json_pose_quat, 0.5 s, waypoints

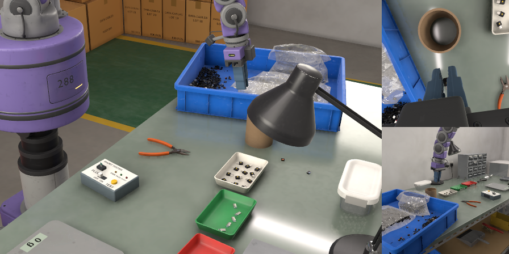R 598 274 182, 18 6 -98, 16 -99 -3, 10. Base. Camera 1188 -943 798, -46 74 -49, 84 54 2
{"arm": {"position": [0.598, 0.274, 0.182], "rotation": [0.024, -0.993, -0.077, -0.091], "gripper": 0.010}, "base": [0.000, 0.000, 0.000]}

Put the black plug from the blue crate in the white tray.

{"arm": {"position": [0.683, 0.093, 0.166], "rotation": [0.007, -0.995, -0.060, -0.075], "gripper": 0.006}}
